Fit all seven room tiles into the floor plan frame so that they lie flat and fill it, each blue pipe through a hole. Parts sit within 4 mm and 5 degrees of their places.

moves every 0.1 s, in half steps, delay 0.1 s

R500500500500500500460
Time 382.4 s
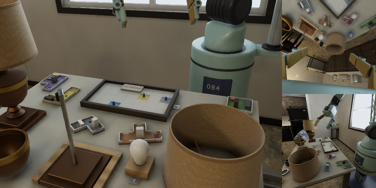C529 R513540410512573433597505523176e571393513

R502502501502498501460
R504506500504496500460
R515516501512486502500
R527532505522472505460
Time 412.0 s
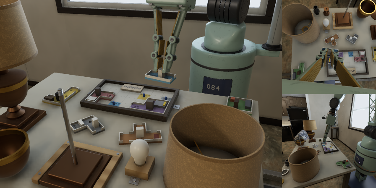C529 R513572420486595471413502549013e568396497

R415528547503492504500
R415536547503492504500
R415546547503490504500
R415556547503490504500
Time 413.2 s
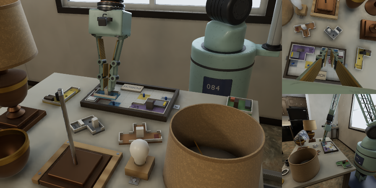C529 R470599441490595470406501534013e522412490

hold
hold
hold
R501504498
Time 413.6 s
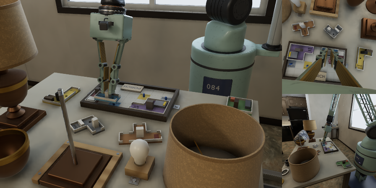C529 R470601441489595470406500534013e521413489

R501508498
R500512500
R502512501
R501508503
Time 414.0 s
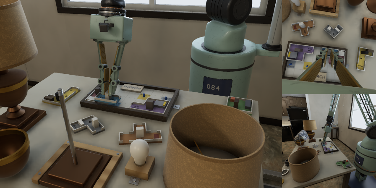C529 R470603441489595471406500534013e519414488

hold
R499508502
R498516499
R497518496
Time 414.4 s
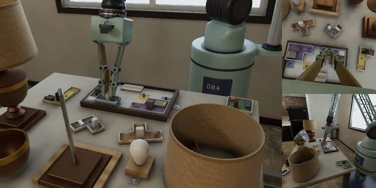C529 R470604442489595470406500534013e518414487

R498512499
hold
R500502500
hold
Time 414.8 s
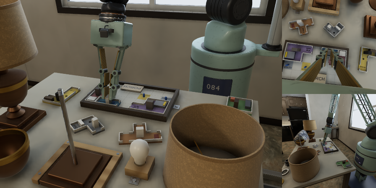C529 R470607441489595470406500534013e516416486

hold
R500502500500500500515
hold
hold
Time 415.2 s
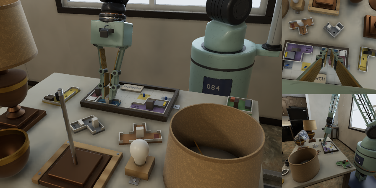C529 R470607441489595470406500534013e516416486

hold
hold
hold
R500498500
R500490500
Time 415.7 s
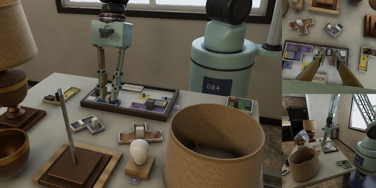C529 R470607441489595470406500534028e515416486

R500480500
R502462496500498500500
R507452488500496500507
R522454469500490500500
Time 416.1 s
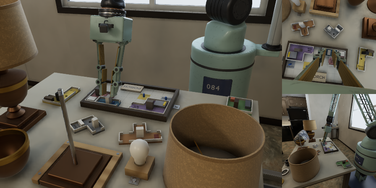C529 R470601441490595470406500533028e519414488

R537468445500484500500
R552476421500478500500
R563480407498474499500
R567488398498472499500
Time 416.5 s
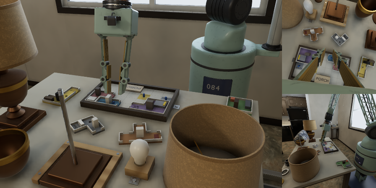C529 R479595428493595470402499521035e529410486

R567494395496470498500
R563500402496472498500
R554506418496476498500
R538514439495482497500
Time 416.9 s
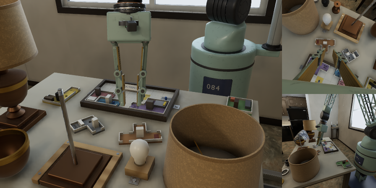C529 R493594408498595470400499502035e536410475

R522522460495488497500
R510522478
R501518489
R497510496
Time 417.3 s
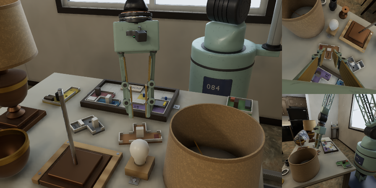C529 R497599401501595468400499495035e534414467

hold
hold
hold
hold
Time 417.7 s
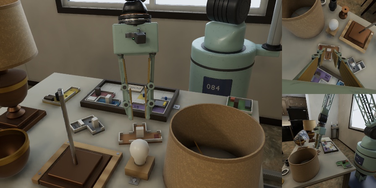C529 R497599401501595468400500495035e534414467

R500514496
R500528491501500498500
R501540487
R501538487
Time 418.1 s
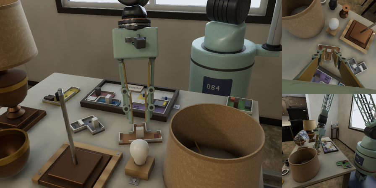C529 R497603399502595468400501495035e532416465

R500532488
R499522493499500502465
R500510496
hold
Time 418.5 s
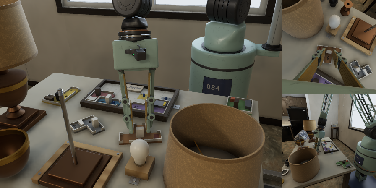C529 R497609397502595468400500495035e528421459

hold
hold
hold
R500498500
R500490500
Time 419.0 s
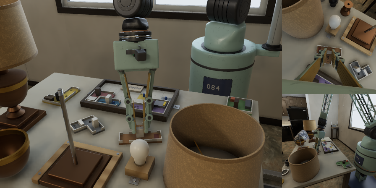C529 R497609397502595468400500495021e528421459

R499480502
R500462504500498500500
R497448510500494500500
R493450530501480498500
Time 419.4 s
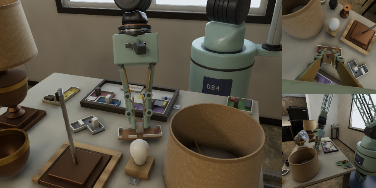C529 R497604398502595467400500494021e530418462

R486462551501464498500
R481476576501448498500
R479482593501436498500
R473488604503430499500
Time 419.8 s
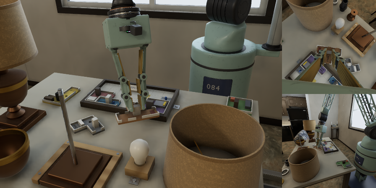C529 R494596409511594469406500466021e530414472

R472492605503428499500
R474500606503428499500
R475504605504430500500
R476508594504436500500
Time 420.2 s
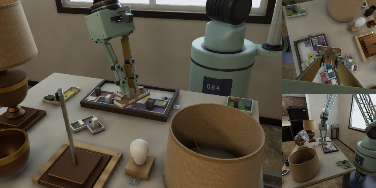C529 R488594431525594477435499424021e522414482

R481512581504444500500
R485522556504460500500
R493530530504476500500
R498532512504490502500
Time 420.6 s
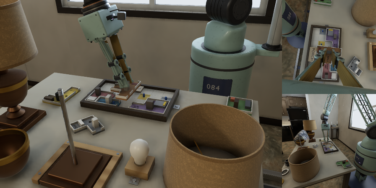C529 R484597445531594487464499407021e514417486

R500526504
R500514500
hold
hold
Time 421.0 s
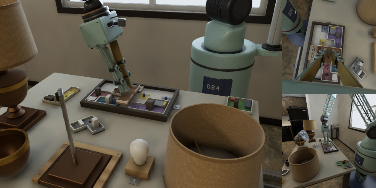C529 R484602446531594489466500406021e511420484

R500502500
R502508501500498500500
R502514501
R500516500
R498512499
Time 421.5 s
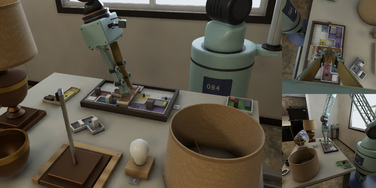C529 R484603446531595489467500406021e510421483

R499506497
R499506497501500503500
R501510498
R500512500
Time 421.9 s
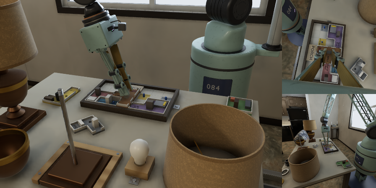C529 R484605446530595490467500406021e509422482

R500510500
hold
hold
R500502500500500500512
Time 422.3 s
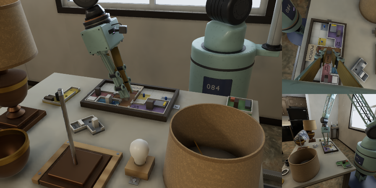C529 R484607446530595490467500406021e508423481

hold
hold
hold
R500498500
